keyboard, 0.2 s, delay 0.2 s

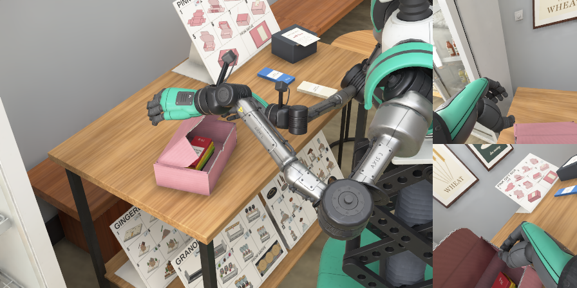R -39 917 1325, -99 17 -4, -4 0 100, 0, tips 15 37 124, 17 51 125, 5 51 124, -12 48 120, -27 50 108. L -155 786 1130, -28 80 52, 94 34 -1, 43, tips 15 -18 124, 21 -76 125, 4 -76 125, -13 -76 122, -28 -78 109. Base. Camera 1040, -4 62 79, 100 6 0

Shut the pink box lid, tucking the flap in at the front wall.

L> d8 r6 w23 k7 e3 z14 thumb 0 2 0 index 0 -2 0 middle 1 -3 0 ring 0 -2 0 little 0 -3 0
